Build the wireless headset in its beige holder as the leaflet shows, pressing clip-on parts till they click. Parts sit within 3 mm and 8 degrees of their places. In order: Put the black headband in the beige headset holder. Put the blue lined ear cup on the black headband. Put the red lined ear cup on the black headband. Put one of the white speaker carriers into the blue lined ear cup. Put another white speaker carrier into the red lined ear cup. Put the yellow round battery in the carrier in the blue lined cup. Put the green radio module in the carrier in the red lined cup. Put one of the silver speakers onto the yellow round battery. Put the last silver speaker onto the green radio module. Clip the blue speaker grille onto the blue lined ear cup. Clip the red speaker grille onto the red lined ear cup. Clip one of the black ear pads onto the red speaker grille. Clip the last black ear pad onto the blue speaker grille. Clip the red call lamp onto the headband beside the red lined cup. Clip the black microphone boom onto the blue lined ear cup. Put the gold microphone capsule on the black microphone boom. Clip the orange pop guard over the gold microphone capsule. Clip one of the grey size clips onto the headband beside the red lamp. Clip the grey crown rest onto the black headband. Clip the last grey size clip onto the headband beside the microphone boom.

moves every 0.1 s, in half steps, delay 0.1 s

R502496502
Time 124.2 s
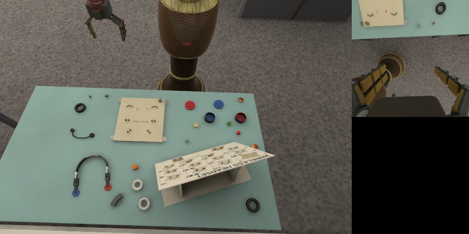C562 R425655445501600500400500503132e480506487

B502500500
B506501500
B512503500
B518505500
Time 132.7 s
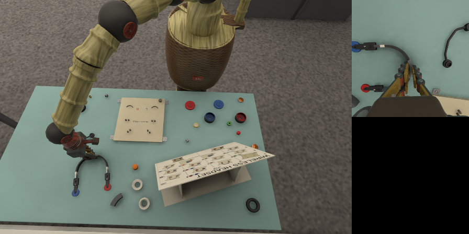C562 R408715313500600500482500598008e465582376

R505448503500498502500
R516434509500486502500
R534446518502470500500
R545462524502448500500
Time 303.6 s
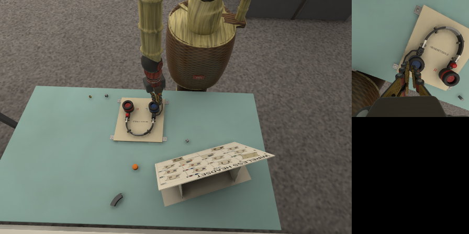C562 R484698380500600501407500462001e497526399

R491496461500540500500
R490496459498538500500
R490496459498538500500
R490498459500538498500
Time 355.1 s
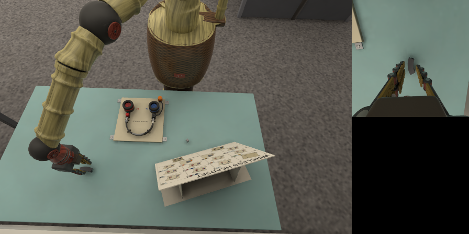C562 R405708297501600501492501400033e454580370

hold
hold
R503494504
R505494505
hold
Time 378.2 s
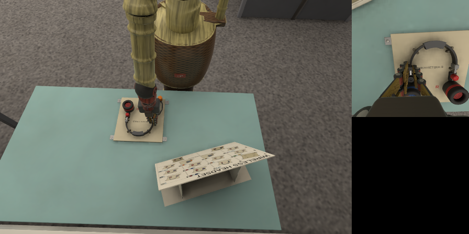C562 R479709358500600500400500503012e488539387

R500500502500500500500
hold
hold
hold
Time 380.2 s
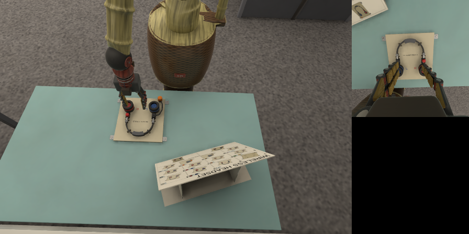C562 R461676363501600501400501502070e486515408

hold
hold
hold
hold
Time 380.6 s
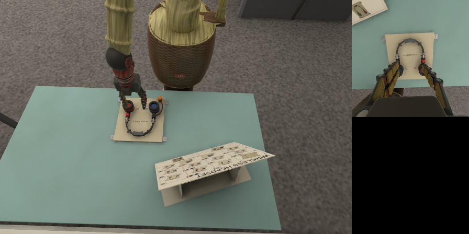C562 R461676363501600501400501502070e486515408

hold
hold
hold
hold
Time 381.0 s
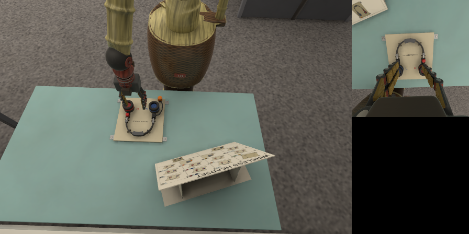C562 R461676363501600501400501502070e486515408

done
